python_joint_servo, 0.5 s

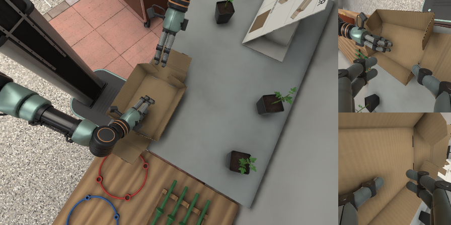R joints 7 -5 67 47 -73 -97, 456 -16 36, 9 76 -64, 8 64 77, 38, tips 0 -28 145, 12 28 147, -12 28 147. L joints 6 9 97 50 -98 -70, 452 134 168, 2 -65 -76, -18 74 -65, 59, tips 0 39 146, 12 -38 146, -12 -38 146. Torso joints 845. Base. Camera 623 -141 684, -12 22 -97, 88 47 -1
right.servo_j([0.124, -0.090, 1.168, 0.823, -1.273, -1.687])
right.gripper.move(0.038)
right.move_thumb(0.000, -0.028, 0.145)
right.move_index(0.012, 0.028, 0.147)
right.move_middle(-0.012, 0.028, 0.147)
left.servo_j([0.105, 0.158, 1.696, 0.881, -1.710, -1.220])
left.gripper.move(0.059)
left.move_thumb(0.000, 0.039, 0.146)
left.move_index(0.012, -0.038, 0.146)
left.move_middle(-0.012, -0.038, 0.146)
torso.move(0.845)
base.move(0.000, 0.000, 0.000)

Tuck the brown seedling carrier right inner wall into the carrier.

right.servo_j([0.128, -0.087, 1.144, 0.828, -1.263, -1.700])
right.gripper.move(0.059)
right.move_thumb(0.000, -0.048, 0.147)
left.servo_j([0.031, 0.016, 1.675, 0.714, -1.607, -0.610])
left.gripper.move(0.060)
left.move_middle(-0.012, -0.038, 0.147)
